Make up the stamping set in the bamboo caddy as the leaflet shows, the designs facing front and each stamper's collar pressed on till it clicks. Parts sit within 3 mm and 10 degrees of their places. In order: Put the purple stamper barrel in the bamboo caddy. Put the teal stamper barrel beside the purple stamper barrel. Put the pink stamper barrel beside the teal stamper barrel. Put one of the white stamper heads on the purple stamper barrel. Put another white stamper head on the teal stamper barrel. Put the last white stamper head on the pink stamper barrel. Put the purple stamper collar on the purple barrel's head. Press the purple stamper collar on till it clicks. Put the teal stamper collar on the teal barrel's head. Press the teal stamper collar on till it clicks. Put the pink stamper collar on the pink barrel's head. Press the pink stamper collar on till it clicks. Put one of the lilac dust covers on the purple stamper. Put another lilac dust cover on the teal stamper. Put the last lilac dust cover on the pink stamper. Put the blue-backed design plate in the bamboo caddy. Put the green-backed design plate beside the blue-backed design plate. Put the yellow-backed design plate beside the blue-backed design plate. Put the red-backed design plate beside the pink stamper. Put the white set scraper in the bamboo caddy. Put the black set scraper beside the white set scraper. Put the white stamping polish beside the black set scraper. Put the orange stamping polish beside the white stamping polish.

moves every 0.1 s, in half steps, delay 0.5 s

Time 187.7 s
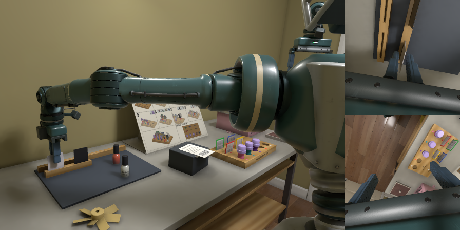C514 R625512474500600500400500509110e686470433 L407590432500600500569500427007e465520386

L500474500
L501448501
L513424507500500500500
L527410512
L539424520e501498482
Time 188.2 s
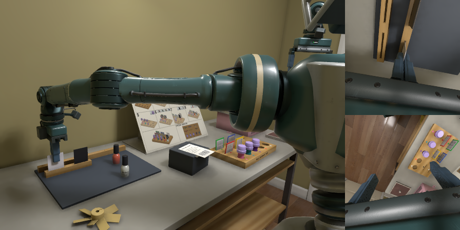C514 R625512474500600500400500509110e686470432 L407589432500600500569500427000e465520386

L549448524e501504484
L569472537e499504483
L589488548e502500486
L607496556e500500494
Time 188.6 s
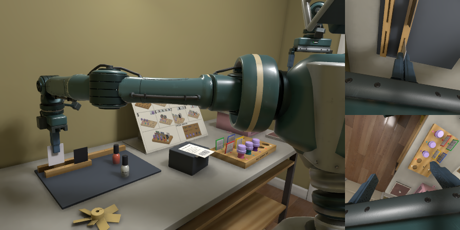C514 R625512474500600500400500509110e686470432 L409576434500600500568500427000e465518382

L615498561e499502504
L615498561e496500516
L620498562e495498528
L620498562e496498540
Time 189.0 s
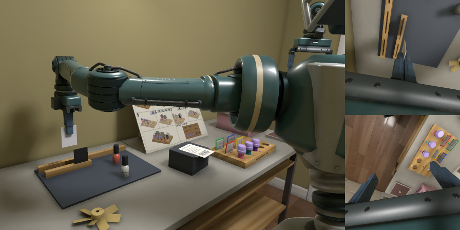C514 R625512474500600500400500509110e686470432 L422566440499600500568501427000e465519379

L617498562500498497500e495498550
L615498561e498498561
L618498561
L617498560500498500500
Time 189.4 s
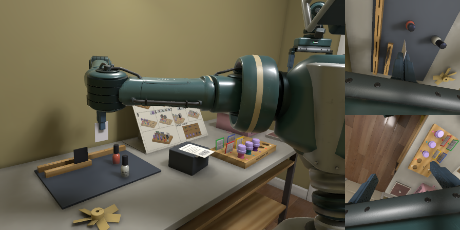C514 R625512474500600500400500509110e686470432 L447566454499600500568501427000e465519382

L615498561
L617498562
L615498561
Re499500501 L618498561e537490598
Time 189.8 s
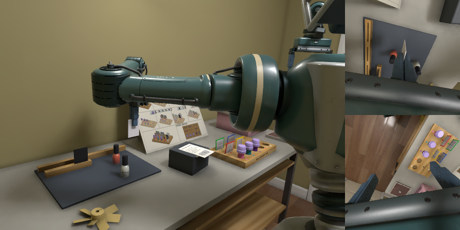C514 R625512474500600500400500509110e686470432 L473565467500600500569500428000e465518395

L617498560501498499500
L615500561
L614508560
L617516560
